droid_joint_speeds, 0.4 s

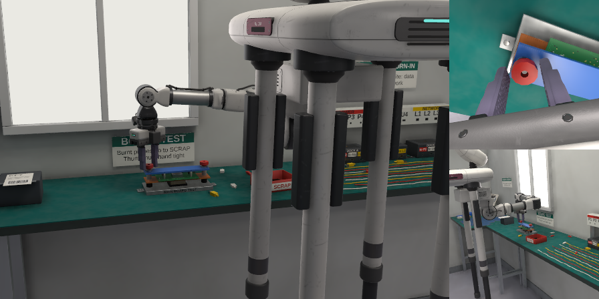R joints 9 92 -85 98 92 -95 -122, 640 339 88, 0 0 -100, 52 -85 0, 38. Torso joints 586. Base. Camera -933 565 520, 93 -28 -23, -29 -96 1

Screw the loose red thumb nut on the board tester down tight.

[0.00, 0.00, 0.00, 0.01, 0.00, 0.00, -0.81, 1.00, 0.000, 0.000, 0.000, 0.000]
